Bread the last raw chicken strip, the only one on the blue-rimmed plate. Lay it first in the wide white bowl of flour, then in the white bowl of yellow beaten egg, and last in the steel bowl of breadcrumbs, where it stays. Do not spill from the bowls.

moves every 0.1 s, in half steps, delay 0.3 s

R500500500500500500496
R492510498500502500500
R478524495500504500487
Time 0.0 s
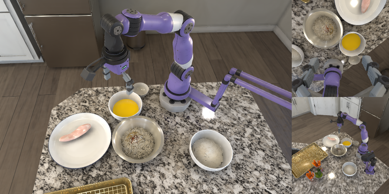C552 R484619352500600500423500563082

R460542491500508500500
R444562490500514500487
R434574490500516500500
R432580490500514502495
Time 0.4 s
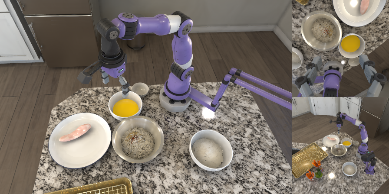C552 R480623351500600500424500565069

R432582494500514502500
R434584498500514502500
R436586498498514502500
R436588500498516502497
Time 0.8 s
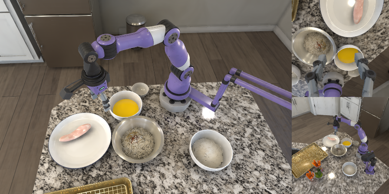C552 R466640349501600501432500573057

R440586504500514502500
R444586506500512502500
R454574506500510502500
R468554503500508502500
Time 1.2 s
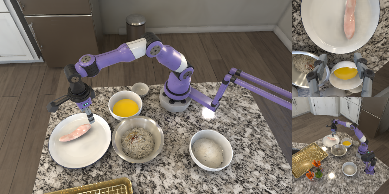C552 R452659349501600500441500580054

R480530503498506502500
hold
hold
R498502498
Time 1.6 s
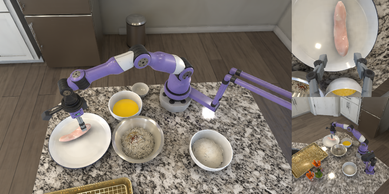C552 R443674350501600500446500584054

R490514492500498500500
R480526487500496500500
R473538485500494500500
R475544485
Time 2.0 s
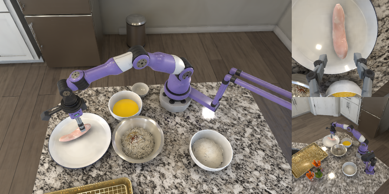C552 R442675350500600500447500585054

R484542489500498502500
R490536494500498502500
R494530498
R498524500
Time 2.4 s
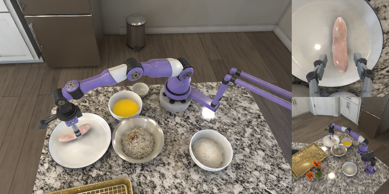C552 R437683347501600500444500583054

R498514500
hold
hold
hold
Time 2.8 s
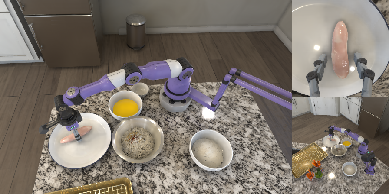C552 R436689346500600500444500583054

R500500500500500500462
hold
hold
hold
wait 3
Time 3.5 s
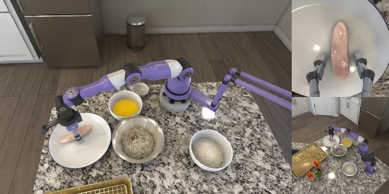C552 R436690346500600500444500583054

hold
R500494500
R502476500
R504454502
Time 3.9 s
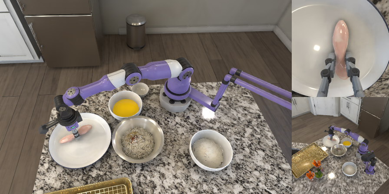C552 R436689346500600500444500583018

R508434504
R514422506
R520418509
R520426509
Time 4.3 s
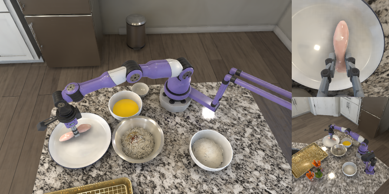C552 R437682347500600500444500583017

R516444509
R512466506
hold
hold
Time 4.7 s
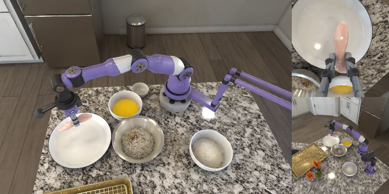C552 R441665348499600500444500583017

hold
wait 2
R516496489500504500500
R533494475500510500500
R551494464498516500500
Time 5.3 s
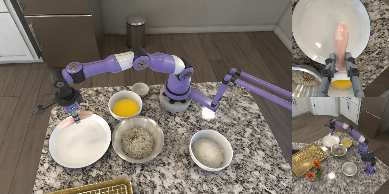C552 R442662349500600500444500583017

R567492460498520500500
R581494459498522500500
R589496461498522498500
R595498467496524496500
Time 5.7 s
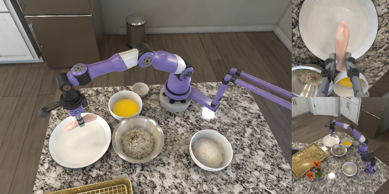C552 R448661344500600500450500586017

R597500471496522496500
R601502475496522496500
R601502479496520496500
R603502481498520494500
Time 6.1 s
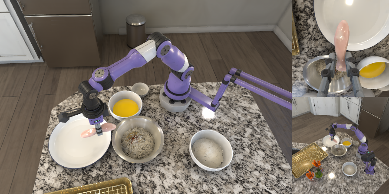C552 R468661336500600498465502594017

R603502483498520494500
R604502485498518494500
R604502485498516492500
R604500487500514492500
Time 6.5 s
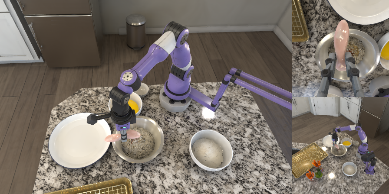C552 R490661331501600496481504598017

R602500489500514492500
R602500491500514492500
R602500493500514490500
R600500493502512490500
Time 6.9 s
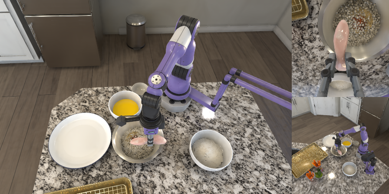C552 R513661327503600495493506600017

R600500495504512492500
R602500499504512492500
R602502501504510492500
R598508507504510492500
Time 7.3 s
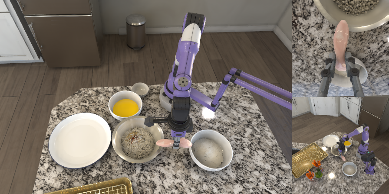C552 R533662326507600494503506600017

R590520509504510492500
R564542510504506494500
R538560507502504496500
R518566503
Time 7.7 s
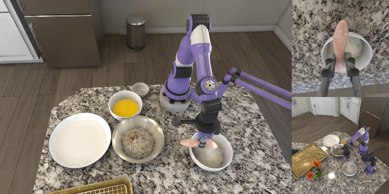C552 R555662326511599496512502599017

R504562502
R500552500
R498544500
R498538502
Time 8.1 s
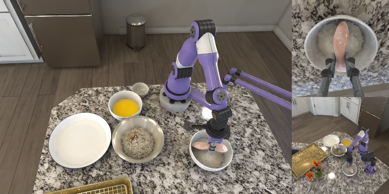C552 R567674328514599498517500599017

R500530502500500500529
R500518500
hold
hold
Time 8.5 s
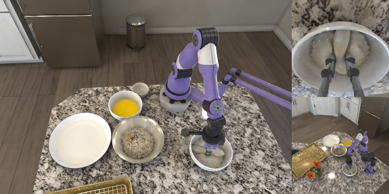C552 R567685328514599498517500599017

hold
hold
hold
hold
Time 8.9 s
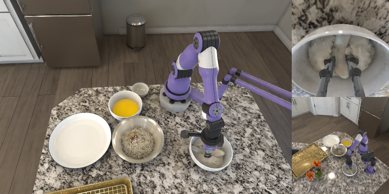C552 R567687328514599498517500599030

hold
R500500500500500500470
hold
hold
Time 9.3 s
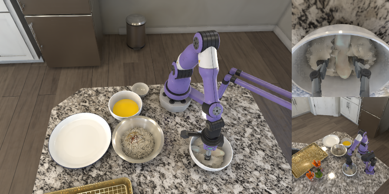C552 R567687328514599498517500599046

hold
hold
R500500500500500500497
hold
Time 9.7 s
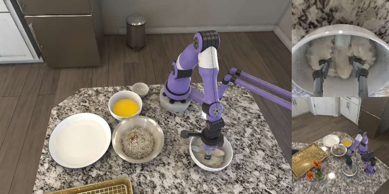C552 R567687328514599498517500599031

R500490500
R500476500
R502464500
R502454500
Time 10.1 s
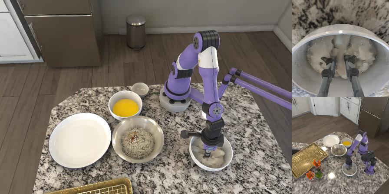C552 R567687328514599498517500599016

R500444500
R500432500
R500436500
R500448500
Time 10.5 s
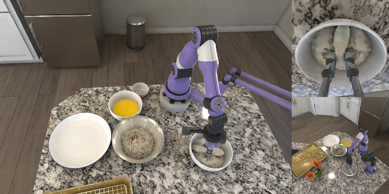C552 R567679328514599498517500599016

R500468500
R498488502
hold
R500500500
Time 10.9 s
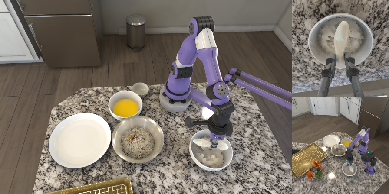C552 R567666328514599497517500599016

hold
hold
hold
hold
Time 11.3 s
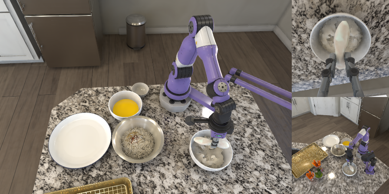C552 R567664328514599498517500599016

R482500503500500502500
R458498503
R432496508500500502500
R414494515
R405494523500500504500
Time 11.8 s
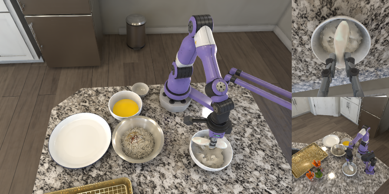C552 R564664328513599498517500599016

R401496529500500506500
R403498535
R405496541502500504500
R408496549
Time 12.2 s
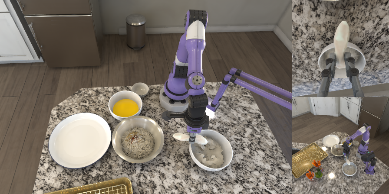C552 R545663332512599497516501599016

R412498553
R414498555
R414496559504502502500
R416496561
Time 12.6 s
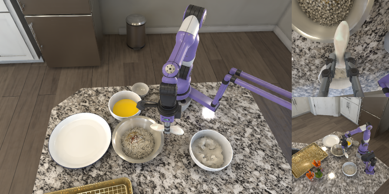C552 R524662342511599497517501599016

R416496563502502502500
R418496565502502500500
R422498567502502500500
R428504568500502500500
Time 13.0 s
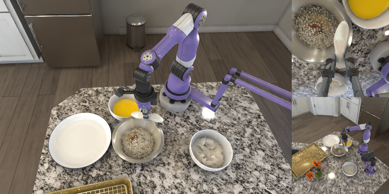C552 R506662355511599498518500598016

R438514570500502498500
R452534560
R467552545502502500500
R483562525
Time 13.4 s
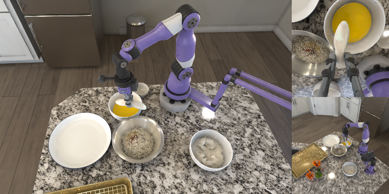C552 R489662370513599497519501598016

R496564508
R500556502
R500542502
R500534500
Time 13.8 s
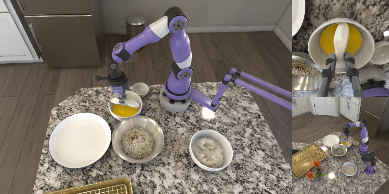C552 R483674378515599497520500598016

R500530500
R502526502
R502522502500500502530
R500512500
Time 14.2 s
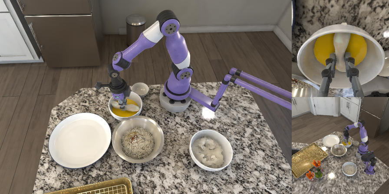C552 R483683378514599497520500598016

R500504500500500500500
hold
hold
hold
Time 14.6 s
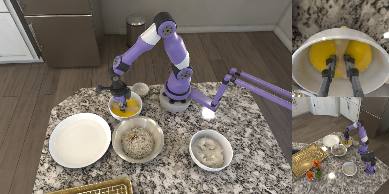C552 R484687378513599497520500598016

hold
hold
hold
hold
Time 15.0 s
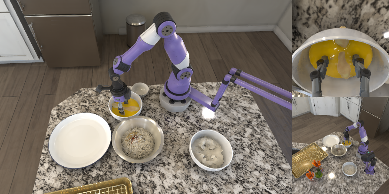C552 R484687378514599497520500598046

hold
hold
R500500500500500500470
hold
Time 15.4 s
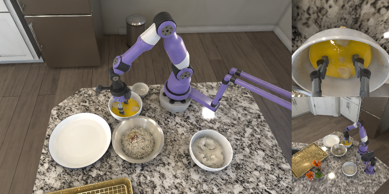C552 R484687378513599497520500598046

hold
hold
hold
hold
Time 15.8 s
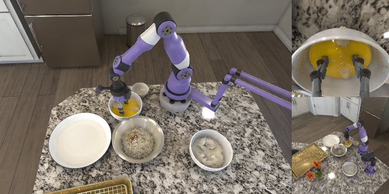C552 R484687378513599497520500598043

R500500500
R500490500
R500478500
R500474500
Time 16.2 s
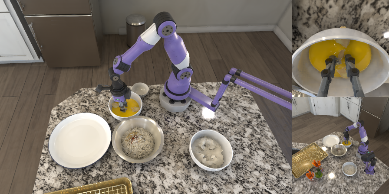C552 R484687378514599497520500598017

R500474500
R500478500
R500484500
R500486500
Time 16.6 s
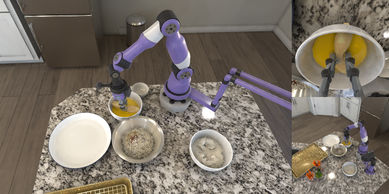C552 R484682378513599497520500598017

R500484500
R500482500
R500476500
R498460498
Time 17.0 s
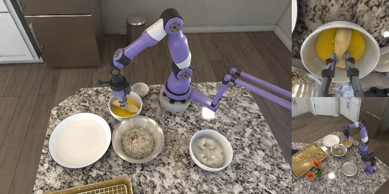C552 R484678378513599497520500598016

R498446498
R500450500
R502464502
R502482502
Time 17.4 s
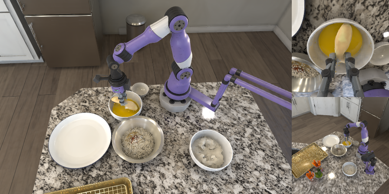C552 R483671378513599497520500598016

R500494500
hold
hold
hold
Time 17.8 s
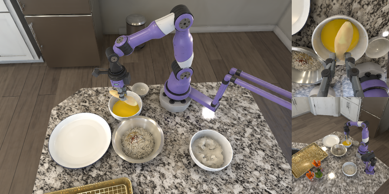C552 R484664378513599497520500598016

hold
R502482494
R503468482500498500500
R510472450500496500500
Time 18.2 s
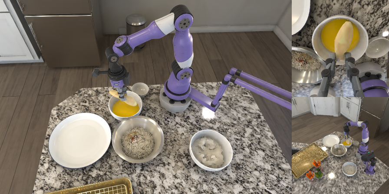C552 R484664378513599497520500598016

R521482419500494500500
R529490407500492500500
R533494403498492500500
R537496403498494498500
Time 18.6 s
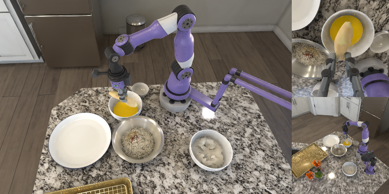C552 R485659373513599498519500598016

R539502407498494498500
R535522419496496498500
R530542435496498498500
R519562461
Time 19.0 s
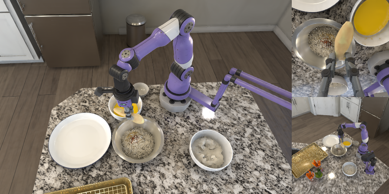C552 R493657349513599499513499599016

R508574486498500498500
R502574500
R500566504500500502500
R498554504
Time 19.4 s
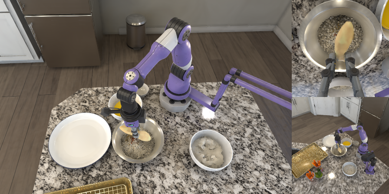C552 R498668337514599499511500599016

R500544502
R500536502
R500532502500498500529
R500518500
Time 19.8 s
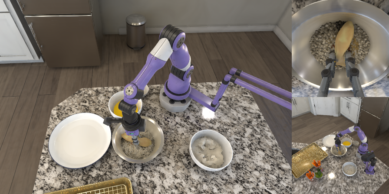C552 R498682338514599499511500599016

hold
R500500500
hold
hold
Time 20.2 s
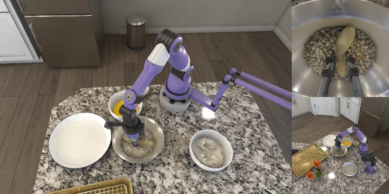C552 R499687338514599499510500600016

hold
hold
hold
hold
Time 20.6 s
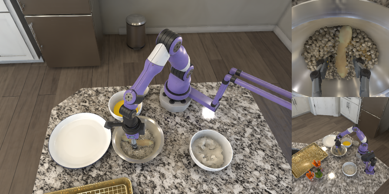C552 R499687338514599499510500600045

hold
hold
hold
R500486500
